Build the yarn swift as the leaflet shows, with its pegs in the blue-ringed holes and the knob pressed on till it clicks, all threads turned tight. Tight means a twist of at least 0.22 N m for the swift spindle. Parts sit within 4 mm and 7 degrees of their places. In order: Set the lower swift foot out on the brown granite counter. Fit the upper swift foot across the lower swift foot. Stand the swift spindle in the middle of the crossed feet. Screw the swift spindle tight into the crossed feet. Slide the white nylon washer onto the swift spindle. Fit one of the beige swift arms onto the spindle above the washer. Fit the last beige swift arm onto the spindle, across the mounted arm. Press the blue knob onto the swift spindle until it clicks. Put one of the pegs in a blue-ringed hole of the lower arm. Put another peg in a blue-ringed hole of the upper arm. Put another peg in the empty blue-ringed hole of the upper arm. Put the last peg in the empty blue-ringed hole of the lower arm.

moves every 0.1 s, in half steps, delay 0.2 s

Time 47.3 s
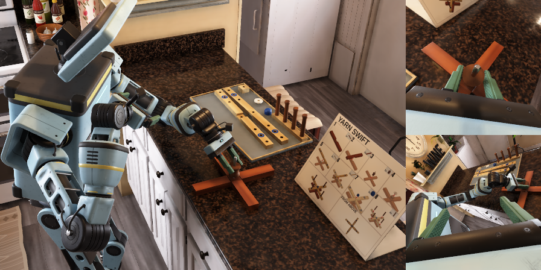C536 R457702569531540586580538453110e427738473 L535786599559567455438503422042e459779680

L500510500
L500510500
L498510500
hold
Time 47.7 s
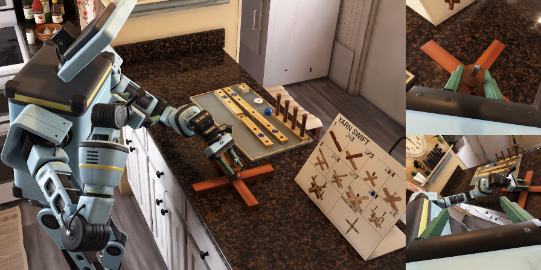C536 R457702569531540586580538453110e427738473 L535788599559567455438503422043e459780681

L500500500500500500500
L500500500502500502500
hold
hold
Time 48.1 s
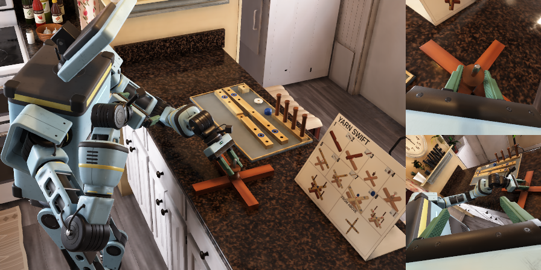C536 R457702569531540586579538453110e427739473 L535788599559566454438502422042e458780681

hold
hold
L500500500502500500510
hold
L500500500
